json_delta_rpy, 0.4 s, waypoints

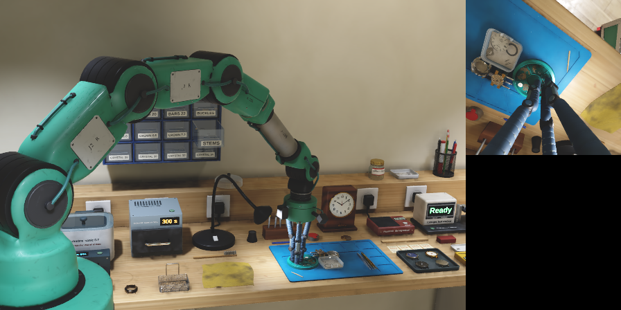R 935 -98 23, 0 0 -100, -87 -49 0, 12. Camera -618 -860 846, 81 52 -28, 55 -83 2

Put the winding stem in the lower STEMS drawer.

{"arm": {"position": {"x": 0.0, "y": 0.0, "z": -3.1}, "rotation": {"roll": 0.0, "pitch": -0.1, "yaw": 0.0}}}
